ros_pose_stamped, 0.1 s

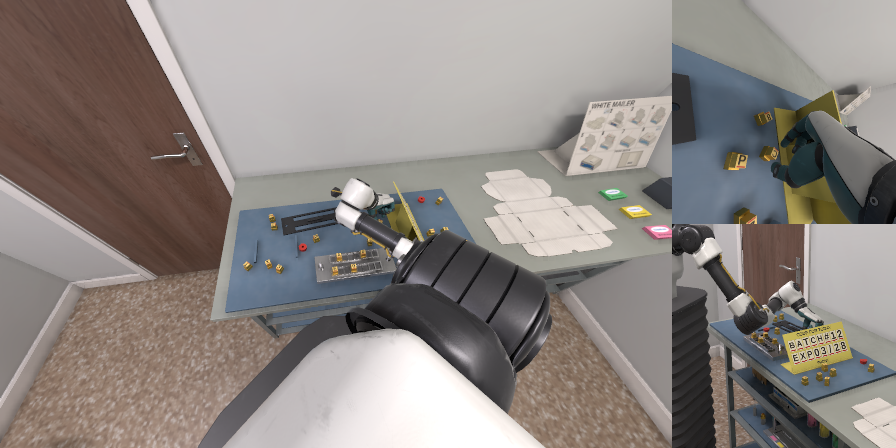R 281 -534 908, -34 -7 -94, 19 -98 0, 15, tips 15 26 124, 15 68 125, 6 43 74, -10 40 66, -21 39 59. Base. Head -46 53. Camera 42 -59 1548, 42 -43 -80, -72 -70 0
pose: {position: {x: 0.2815, y: -0.5343, z: 0.9083}, orientation: {x: 0.980, y: 0.093, z: -0.173, w: 0.017}}
gripper: {position: 0.0147}
thumb: {thumb_x: 0.0151, thumb_y: 0.0261, thumb_z: 0.1243}
index: {index_x: 0.0146, index_y: 0.0683, index_z: 0.1250}
middle: {middle_x: 0.0064, middle_y: 0.0433, middle_z: 0.0741}
ring: {ring_x: -0.0097, ring_y: 0.0399, ring_z: 0.0657}
little: {little_x: -0.0213, little_y: 0.0390, little_z: 0.0594}
base: {forward: 0.0000, left: 0.0000, turn_left: 0.000}
head: {pan: -0.800, tilt: 0.921}

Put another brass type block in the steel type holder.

pose: {position: {x: 0.2818, y: -0.5376, z: 0.9031}, orientation: {x: 0.981, y: 0.089, z: -0.173, w: 0.016}}
gripper: {position: 0.0143}
thumb: {thumb_x: 0.0150, thumb_y: 0.0262, thumb_z: 0.1243}
index: {index_x: 0.0145, index_y: 0.0684, index_z: 0.1249}
middle: {middle_x: 0.0063, middle_y: 0.0435, middle_z: 0.0745}
ring: {ring_x: -0.0097, ring_y: 0.0398, ring_z: 0.0657}
little: {little_x: -0.0210, little_y: 0.0391, little_z: 0.0587}
base: {forward: 0.0000, left: 0.0002, turn_left: 0.000}
